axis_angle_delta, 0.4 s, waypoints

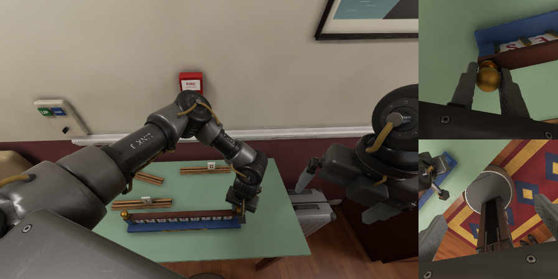R 362 -151 494, 0 0 -100, -18 -98 0, 110. L 437 9 131, 0 0 -100, 8 100 0, 27. Head 20 45. Camera 146 28 813, 66 24 -71, 34 -94 0

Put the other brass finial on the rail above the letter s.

right position: 0.0 0.0 0.0
left position: -0.1 -0.1 -0.2; rotation: 0.00 0.00 -1.00 54.2; gripper: 0.0
